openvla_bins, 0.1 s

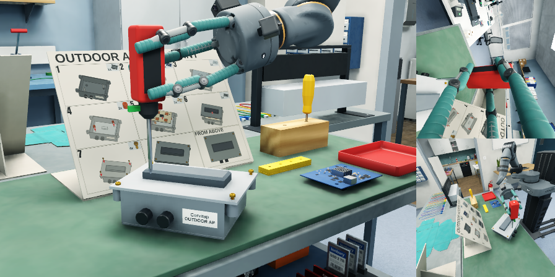R -87 -99 618, -86 34 -38, 5 -69 -72, 60. Camera 314, 1 -97 -24

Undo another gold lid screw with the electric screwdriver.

116 129 133 128 128 128 89
